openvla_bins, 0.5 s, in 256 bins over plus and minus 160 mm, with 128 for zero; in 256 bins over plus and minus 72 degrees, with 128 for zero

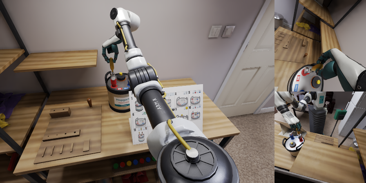R -141 -171 732, -2 78 62, -98 -14 14, 16, tips 14 32 124, 24 62 125, 6 63 125, -10 42 58, -21 41 53. Base. Head -56 38. Camera 699, 2 -78 -63

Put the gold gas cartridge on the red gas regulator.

128 133 131 127 127 129 1 128 128 128 128 128 128 128 128 128 128 128 128 128 128 128 128 128 128 128 128
